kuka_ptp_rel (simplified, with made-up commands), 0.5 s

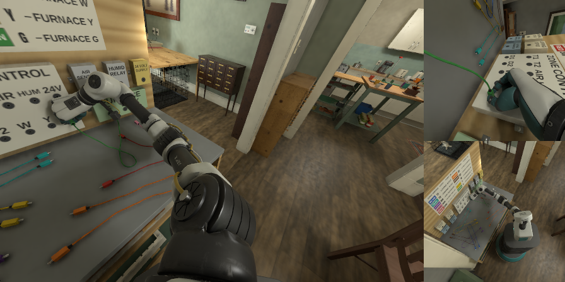R joints 51 53 60 -103 73 78, 622 -503 949, 59 -31 -74, 45 89 0, 0, tips 18 37 124, 16 58 126, 6 45 63, -10 43 56, -22 42 51. Torso joints 223. Base. Head -83 39. Camera 73 -89 1327, 0 -77 -64, -98 -12 15

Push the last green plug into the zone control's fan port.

PTP_REL {A1 0.42, A2 -0.22, A3 -1.80, A4 1.41, A5 0.02, A6 -3.27}
SET_thumb({thumb_x -1.6, thumb_y 0.2, thumb_z 0.0})
